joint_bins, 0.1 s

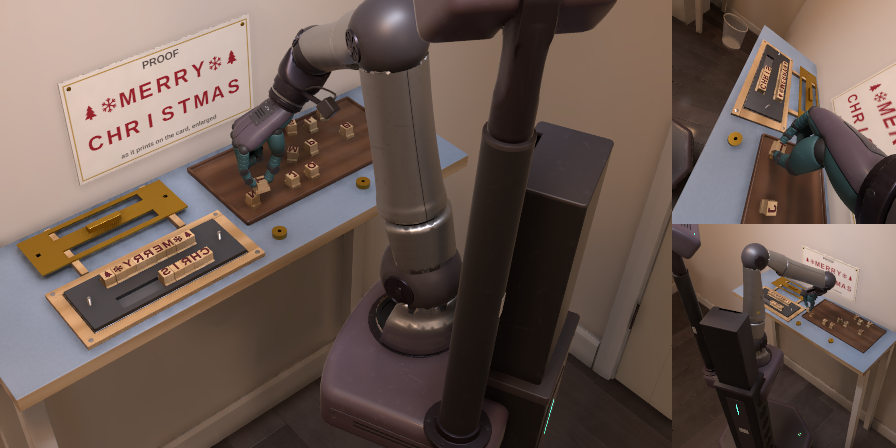R joints 13 13 -30 111 46 68 -116, 397 -141 76, -1 -2 -100, 63 78 -2, 4, tips 15 34 124, 15 62 125, 6 45 64, -10 41 57, -22 41 51. Torso joints 567. Base. Camera -205 874 1013, 31 -68 -66, -90 -43 2

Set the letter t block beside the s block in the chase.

116 118 135 137 122 103 166 0 128 128 128 128 128 128 128 128 128 128 128 128 128 128 128 128 128 128 128
